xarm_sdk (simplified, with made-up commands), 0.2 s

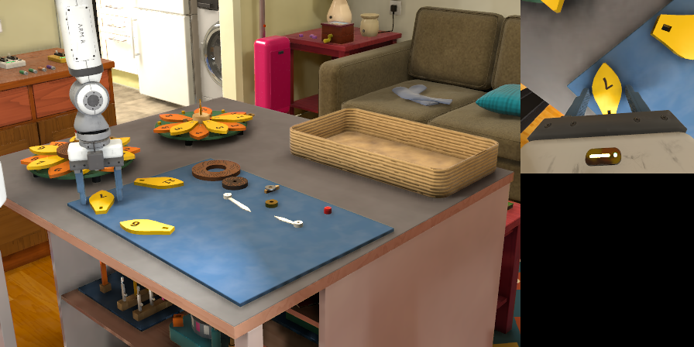R 360 -127 23, 1 0 -100, 81 -59 1, 66. Base. Camera -438 -1378 625, 67 65 -36, 69 -73 -2
arm.set_servo_cartesian([360.4, -127.0, 22.7, 179.6, -0.1, 53.7])
arm.set_gripper_position(510)
base.move(0.0, 0.0, 0.0)

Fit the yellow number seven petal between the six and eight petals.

arm.set_servo_cartesian([360.4, -127.0, 22.6, 179.6, 0.0, 53.7])
arm.set_gripper_position(211)
